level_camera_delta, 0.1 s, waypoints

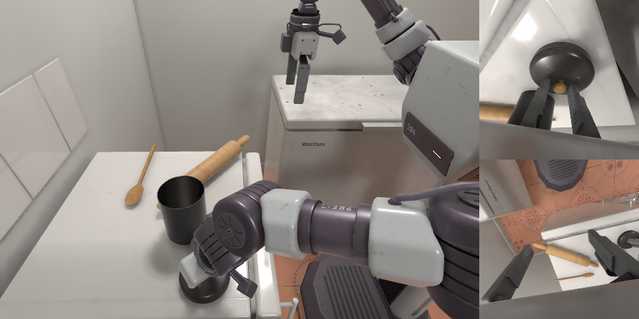R 143 272 631, 0 100 0, 3 0 -100, 104. L -75 532 291, -26 91 32, -77 0 -64, 33. Camera 563, 1 63 78, 100 -1 0

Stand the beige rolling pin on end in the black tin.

R480510500500500500496 L500480500500500500510
